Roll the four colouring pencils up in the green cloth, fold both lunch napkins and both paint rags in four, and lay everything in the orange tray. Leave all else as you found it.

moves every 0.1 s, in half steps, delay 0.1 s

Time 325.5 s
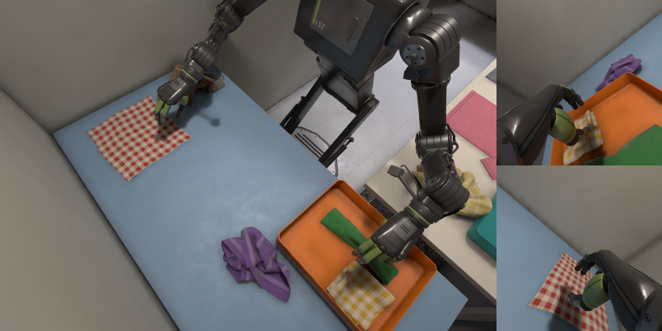C562 R449684390471593475436462433046t515516624i524578625m506578625r490540566l479539560e494660493 L583669285479596482573527563046t515483624i524423625m506423625r490460566l479461559e651666360

L439456539502500499500e466498465
L463472525
L489490509500500500500
hold
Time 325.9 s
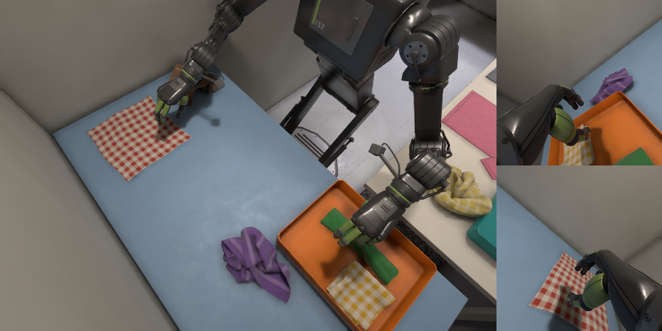C562 R449684390472593475436462433046t515516624i524578625m506578625r490540566l479539560e494660493 L571661293480597483573526563046t515483624i524423625m506423625r490460566l479461559e645666354

hold
L501498502
hold
hold
hold
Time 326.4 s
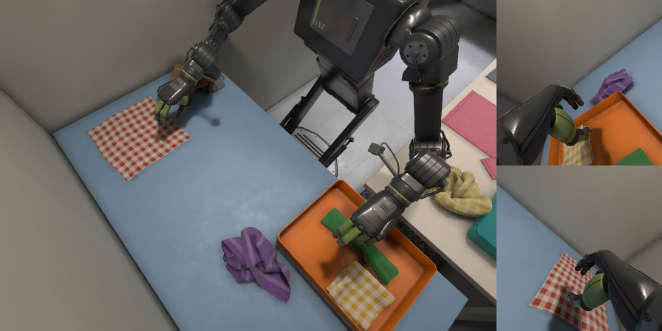C562 R449684390472593475436462433046t515516624i524578625m506578625r490540566l479539560e494660493 L571661293480597483573526563046t515483624i524423625m506423625r490460566l479461559e645666354

hold
R489504496505500496500 L484502500502502499500
R476512489508498491500 L464504501502504496500
R461520480511496488500 L444506502503506495500
R450526474514494486500 L432508502503508495500
